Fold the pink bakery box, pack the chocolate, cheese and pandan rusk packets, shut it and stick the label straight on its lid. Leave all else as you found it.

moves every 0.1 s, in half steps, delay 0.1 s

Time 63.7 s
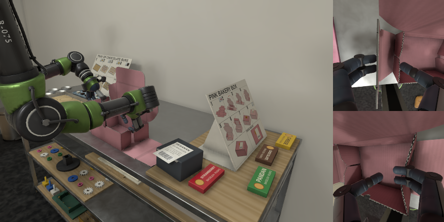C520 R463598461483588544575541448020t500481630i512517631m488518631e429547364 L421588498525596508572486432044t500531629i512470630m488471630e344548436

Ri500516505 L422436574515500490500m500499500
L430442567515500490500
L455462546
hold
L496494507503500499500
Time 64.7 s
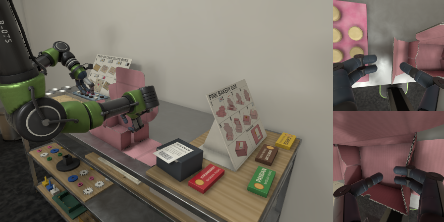C520 R463598461483588544575541448020t500481630i512518631m488518631e429547364 L406577511533593517571487431044t500531629i512470630m488470631e343548437

L448574547496500495500
Ri500513506 L454594539491502491500
L478600520489504487500
L502594501489506487500
L527568478490506490500
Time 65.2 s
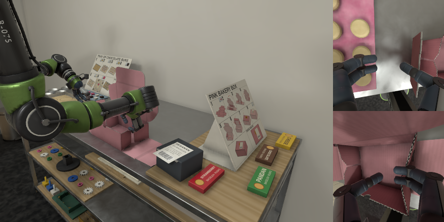C520 R463598461483588544575541448020t500481630i512518631m488518631e429547364 L398593518538592511569480431044t500531629i512470630m488470631e343547441

L548538462
L559512450495502497500
L563498445495502497500
L566492445490502497500
L566488445486504497500
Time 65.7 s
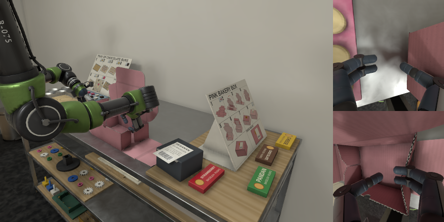C520 R463598461483588544575541448020t500481630i512518631m488518631e429547364 L408599510542591505567473430044t500531629i512470630m488470631e343547439

L565488446479506493500
Ri500513507 L564488448474508489500
L564494448468508483500
L564500448466510479500
Ri500513506 L565506446469508481500t500501501
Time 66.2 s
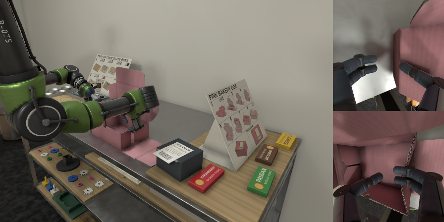C520 R463598461483588544575541448020t500481630i512517631m488518631e429547364 L421597499548587489561457433043t500530629i512470630m488470631e345547440

L565512446476506485500
Rm500506503 L561512449492502498500t500503502
R499522497 L555510452509498514500t500505503
L540510463513496518500t500508505
R500522496 L523506478511496513500t500505503
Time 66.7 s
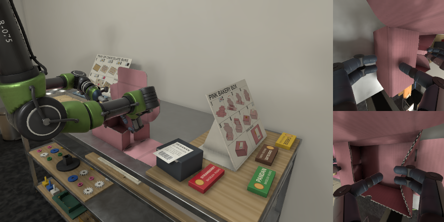C520 R463598462482588544575541448020t500481630i512518632m488518630e429547364 L432598489551584479558449436043t500530629i512470630m488470631e347547442

Ri500512505
Ri500512504
R497522496
Rm500509505
Ri500513505 L501506498505500498500t500501500i500506500m500507500
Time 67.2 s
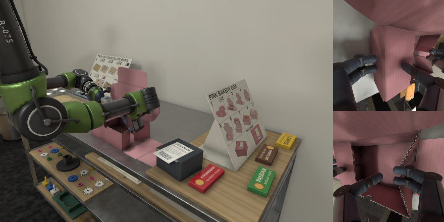C520 R463599461482588544575541448019t500481630i512517631m488516629e429547364 L434598487548586483560453435047t500534631i512470630m488470631e347547439

R497522496m500510506 L502516496516498491500i500512500m500512500
L503526495527498483500i500512500m500512500
Rm500511506 L504534500536498476500i500511500m500502500
Ri500513505 L507538504535500473500t500493498i500499500m500501499
R500524496m500512506 L510538507533500472500
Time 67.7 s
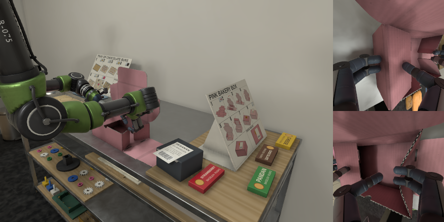C520 R463598462482588544575541448019t500481630i512519631m488516629e429547364 L434601488556582496557458429040t500536631i512479630m488478631e344548435

Rm500512507 L509534509529502472500
Rm500513507 L505526512526502473500t500498500i500500499m500501500
R499524497 L501522512519504478500
Ri500512506m500515508 L499518511511504483500t500497499i500503499m500504499
Rm500516508 L497516510t500495498i500504499
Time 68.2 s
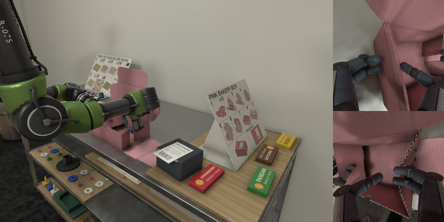C520 R463599461482588544575542448019t500481630i512518630m488515629e429547364 L435606490570570508548461421037t500531630i512477630m488478630e341548432

Rm500517508 L498512508t500494498m500503500
L499510506t500494498i500503499m500503499
Rm500518508 Lt500494499i500503500m500503500
Rm500519508 Lt500494498i500504499m500504499
Rm500520509 Lt500494498i500504499m500504499
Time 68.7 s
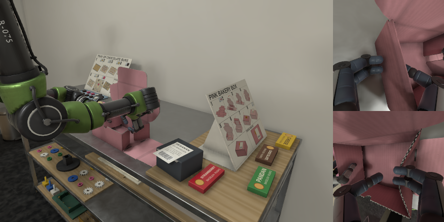C520 R463599461482588544575542448019t500481630i512518630m488515629e429547364 L435608491573568508546461420027t500526628i512482629m488483629e342548433

L502500501t500493498i500504499m500504499
Rm500520509 Lt500493498i500503500m500505499
Ri500512506m500521509 Lt500492497i500504499
L502502501t500492497i500505499m500506498
Rm500522509 Lt500491496i500506498m500507497
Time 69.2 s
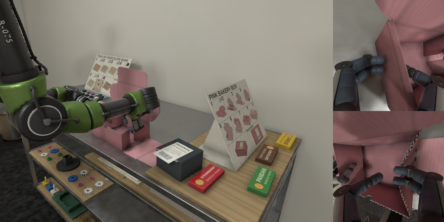C520 R463598461482588544575542448019t500481630i512518631m488516629e429547364 L434608491572568509546461420024t500525628i512484629m488484629e341548432

Rm500522509 Lt500491496m500508497
R499524497m500522509 Lt500490496i500507498
Rm500523509 Lm500508497
Lt500489495i500507497m500509496
L504502502498502499500t500488495i500508497
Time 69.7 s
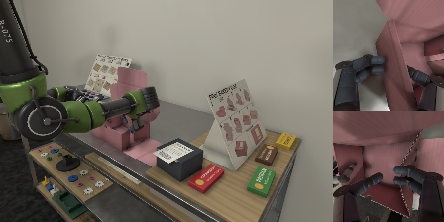C520 R463598462482588544575541448020t500481630i512519631m488517630e429547364 L434608491572568509546461420022t500524628i512485629m488484629e341548432

R500524496i500511505 Lm500510496
Rm500523510 Lt500488494i500509496
L504504502t500487494m500510495
Ri500510504
Rm500523509 Lt500486493i500510496m500511495
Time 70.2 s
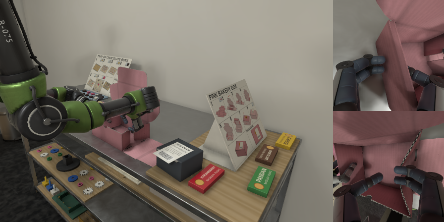C520 R463598462482588544575541448021t500481630i512519632m488518630e429547364 L434608491573568508546461420021t500523628i512485629m488485629e342548433

R500524496
Ri500509503
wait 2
Ri500508503
L502500501500500500500
hold
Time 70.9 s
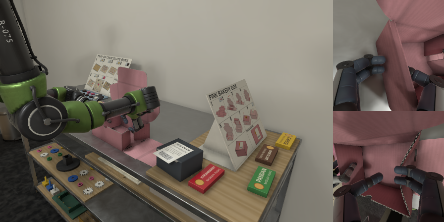C520 R463598461481588544575542448021t500481630i512519632m488518631e430547364 L434608491573568509546461420020t500523628i512486629m488485629e342548433

Ri500507503
R497524496i500507502
L502500501500500500500
Ri500506502
hold
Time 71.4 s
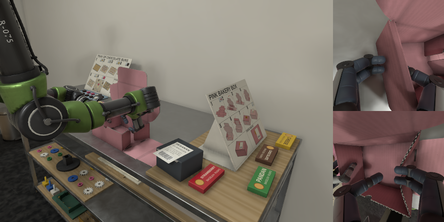C520 R463598461481588544575542448021t500481630i512520631m488518631e430547364 L434608491572569510546462420020t500523628i512486629m488485629e341548432

hold
Ri500505502
Lt500490495i500507496m500508496
Ri500504502 Lt500491496i500506497m500507497
Lt500493497i500505497m500506497
R497518496 Li500505498
R497496496i500503502 Lt500494498i500504498m500505498
R495470497500500500500m500522509
R487460500491502491500i500501501
R476462503481506481500i500497498m500512503 Lt500494498m500504498
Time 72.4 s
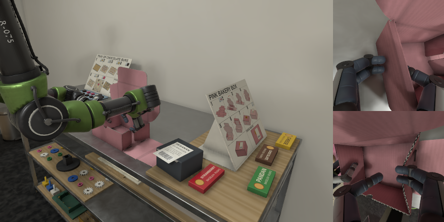C520 R463596462481588543575541448027t500481630i512522633m488527636e429547364 L434608491572569509546462420021t500524628i512486629m488485630e341548432

R468470505474508472500i500496498m500497499 Li500503499
R464484508470510468500m500484494 Lt500495498
R466502509469510465500i500498499m500482493
R468520510470510468500m500486494
R476554507477508474500m500493496 L499502497
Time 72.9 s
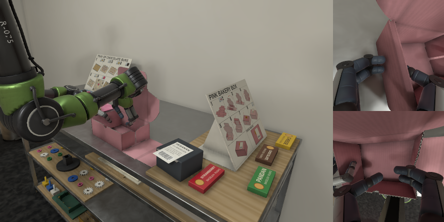C520 R458592462500596527577518439024t500481630i512519631m488525634e426548363 L435608492572569509546462420021t500523629i512486629m488485630e341548432

R484586505486504483500
R490606502493502492500
R496606500
R496586498
R499562497
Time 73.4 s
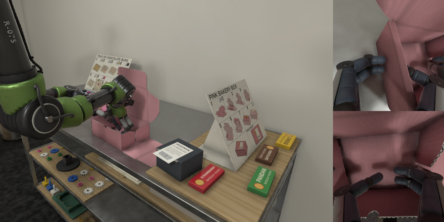C520 R455608464512598516576501435021t500481630i512518631m488519631e426547365 L435608492572569509546462420021t500523629i512486629m488485630e341548432

R499536497
hold
hold
Rm500500502
Li500503499
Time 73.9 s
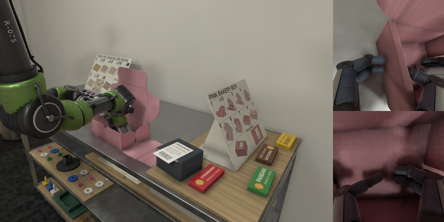C520 R455615464512598517576502435020t500481629i512518631m488518629e426547366 L434608492572568509546462420021t500523629i512486629m488485630e341548432

hold
R499512497m500500503
R499516497
R499518497
R499520497
Rm500500504
Rt500499502
hold
Rm500500505
hold
Rt500499503
hold
Rm500501506
Lt500497499i500502499m500503499
L502504496498502499500t500499500i500501500m500501500
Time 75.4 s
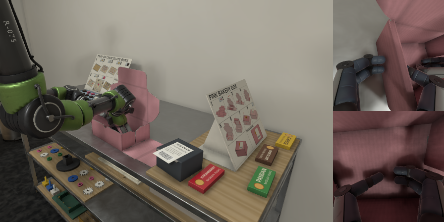C520 R455615464512598516576502435020t500481629i512518631m488518630e426547366 L434608491572568510546462420021t500523629i512485629m488485630e341548432

L505506496496502500500t500501500i500499500m500499500
hold
hold
Rt500498502
hold
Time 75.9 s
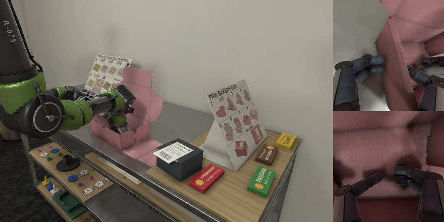C520 R455615464512598516576502435020t500481630i512518631m488518630e426547366 L435608491572569508546461420025t500526629i512484629m488483630e342548433

Rm500502506 Lt500498499
Li500502500m500502500
hold
Lt500498499
L504502500t500494498i500503500m500503500
L504502505498502499500t500488494i500507497m500508497
L505502507498504499500t500483491i500511495m500511495
L505502507t500485492m500511495
Rt500497501m500503506 L505502507502502496500i500511496m500512496
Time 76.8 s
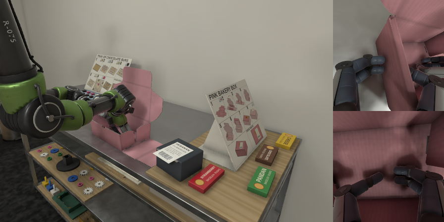C520 R455615464512598516576501435020t500481630i512518631m488518630e426547366 L435608491572569507545461420020t500521628i512485628m488485629e342548434

L506504506506500492500m500511496
L506506506510500490500
R497522496 L508508506511500488500
L508510506514502487500
Rm500505507 L510512507515502485500
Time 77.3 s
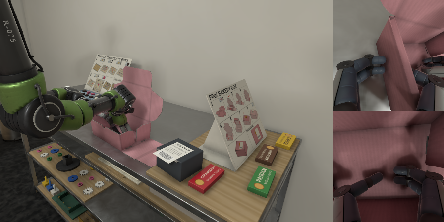C520 R455615464512598516576501435020t500480629i512518631m488517630e426547366 L435609492575565510544463418017t500521627i512487628m488487628e342548434

Rt500499502 L510514507516502483500
L510518507517502482500
R497524496m500506507 L510522507519502478500
Rt500499501 L511526506521504477500
L509530505520504479500
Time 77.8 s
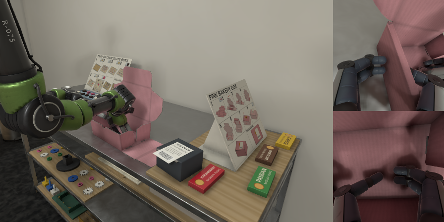C520 R455615464513598517576501435020t500481630i512518631m488517630e426547366 L436608493578560516543467416014t500518625i512488628m488487627e342548433

L507532504517506482500
Rm500507507
L506530501
hold
Rm500508507
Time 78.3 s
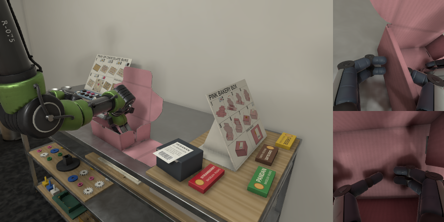C520 R455615464513598517576502435020t500480630i512518631m488517630e426547367 L436608494580557520543470415012t500517624i512488627m488488626e341548432

Rt500495500i500504500m500512506 L504530500505508487500t500494497i500506498m500505499
Rt500485500i500512500m500522505 L504522497500508491500t500498499i500502500m500502500
Rt500483500m500525505 L502516496495508497500t500501500i500499500m500499500
Rt500484500m500528505 L500508496491508504500t500502500i500498500m500498500
R500514496t500488501m500528506 L497498494490504510500t500501500m500499500
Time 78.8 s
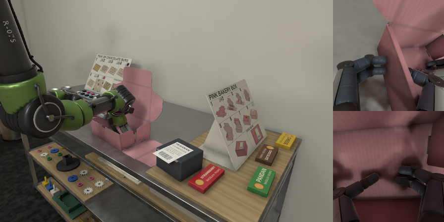C520 R455615464512598517576502435037t500471628i512528631m488522628e426547366 L436608493578559518543468416014t500519625i512487627m488487626e341548432

R500480496498500499500t500491502m500526506 L495492493491498520500
R500440496m500525506 L494488490495492527500
R502404496t500501501m500519505 L492486489497488535500i500498501m500498501
R504380497501502498500t500506500m500496500 L490484485498486538500t500500502i500495502m500495502
R520384484503502499500m500484498 L487486486498484538500t500501504i500494503m500494504
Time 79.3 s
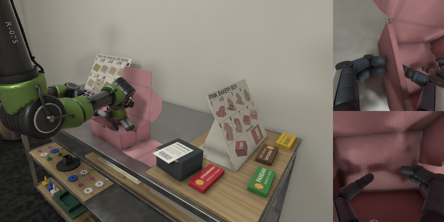C520 R455606464512598516576501435060t500463630i512530631m488549634e426548365 L435607492565574516552472419017t500519625i512485627m488486627e340548430

R542400468505500503500t500505500m500482497 L489488487498484538500t500502504m500495503
R570430447510498507500 L491490491497482539500m500496502
R591456431512496511500 L491490491499482540500i500498501
R603474419514496512500m500498499 L492490489499482540500t500501501
R607484415514496512500 L492490489498484538500
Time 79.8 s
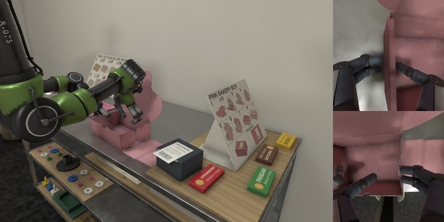C520 R467589456509597521576507436045t500469630i512530631m488531631e426548363 L432605490540589521567487427025t500521629i512480630m488480630e339548428

R606492412509498509500 L493492492497488528500
R604502413502498508500 L496494495499494515500
R602510412494500506500
R595516417488500505500
R569514439
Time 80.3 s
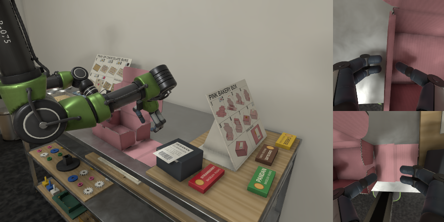C520 R488588438501597526576515437044t500469630i512530631m488530631e430547362 L431604489525594523573497431026t500522630i512479630m488479630e340548430

hold
R512504486
hold
hold
hold
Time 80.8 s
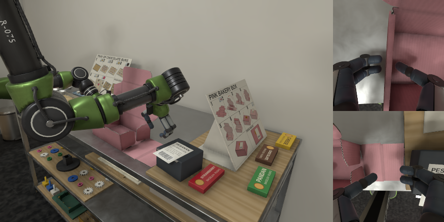C520 R495590432501598522576514437044t500469630i512530631m488530631e435547363 L431604489525594522573497431026t500522630i512479630m488479630e340548430

hold
hold
R500500500
hold
L496500498
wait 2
L499500497
hold
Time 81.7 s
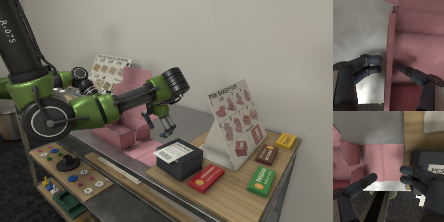C520 R495590432501598522576513437044t500469630i512530631m488530631e435547364 L430605489525594522573497431026t500522630i512479630m488479630e340548430

Lt500495500i500505500m500504501
L498500499
Lt500495500i500505500m500505500
Lt500495500i500505500m500505500
Lt500495500i500505500m500505500
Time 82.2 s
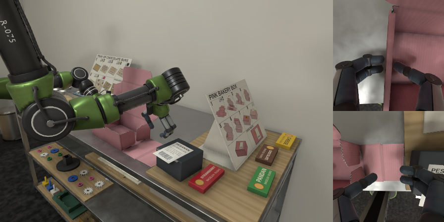C520 R495590432501598522576513437044t500469630i512530631m488530631e435547364 L431605489525594522573497431016t500517630i512484630m488483631e340548430

Lt500495500i500505500m500505500
Lt500495500i500505500m500505500
Lt500497500i500499500m500505500
Lt500498498i500502499m500501499
Lt500495496i500504497m500503497
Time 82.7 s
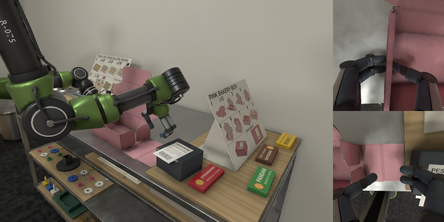C520 R495590432501598522576513437044t500469630i512530631m488530631e435547364 L430605489525594522573497431007t500512630i512488631m488488631e340548430

Lt500492494i500507496m500505496
Lm500506497
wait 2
Lt500493496
L496498503
L483496514499498502500
L471492528498498504500
L460490537497496505500
L456488544496496507500
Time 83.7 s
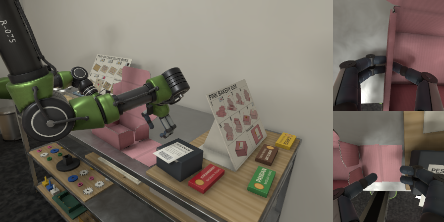C520 R495590432501598522576513437044t500469630i512530631m488530631e435547364 L429604490524595522573498432005t500511629i512489630m488489630e340548430

L453488545498496508500
L457486543498496508500
L468490530
hold
hold
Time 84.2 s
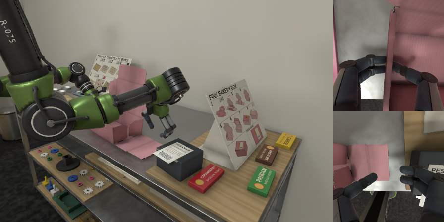C520 R495590432501598522576513437044t500469630i512530631m488530631e435547364 L420602499519596521575500434005t500511629i512489630m488489630e342548432

hold
hold
R481518515 Lt500495497i500504498m500504498
R463538530 Lt500498499i500502499m500502499
R450554543500502500500 Lt500501500i500499500m500499500
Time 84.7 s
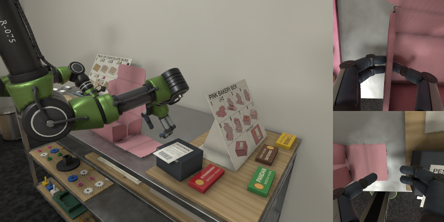C520 R494591434501598522576513437044t500469630i512530631m488530631e435547364 L419602500518596521575500434005t500511629i512489630m488489630e342548432

R449556545 Lt500502500i500498500m500498500
R460540533 Lt500503500i500497500m500497500
L498494499t500504500i500496500m500496500
R490506506503500499500 L499466497t500511500i500490500m500490500
L504436493499500502500i500492500
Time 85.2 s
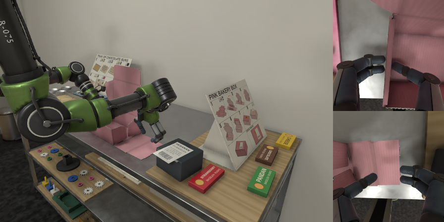C520 R486600441501598521575513436044t500469630i512530631m488530631e431547363 L419602500518596521575500434014t500515629i512485630m488485630e342548432

R498500499 L526430469496500503500m500494500
L551444443494500506500
L570474420492500507500
L576504414492500507500
L557548431493500505500i500499500
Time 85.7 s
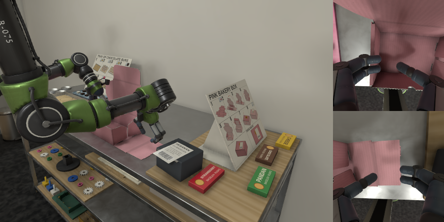C520 R486600441501598522576514436044t500469630i512530631m488530631e431547363 L427592491515597518575501434030t500524629i512478630m488477631e343548433

L533586459
L512606482
L501606494
L497586496
L498562499
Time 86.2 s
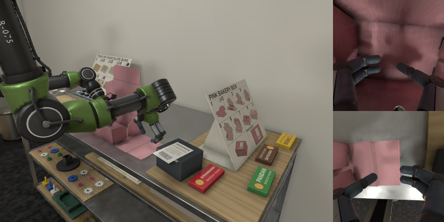C520 R486600441501598522576514436044t500469630i512530631m488530631e431547363 L434609484513598515575500434030t500524629i512477630m488477631e345548434

L498534499
hold
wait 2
L498504499
L498508499m500499501
L496514498t500500501m500499502
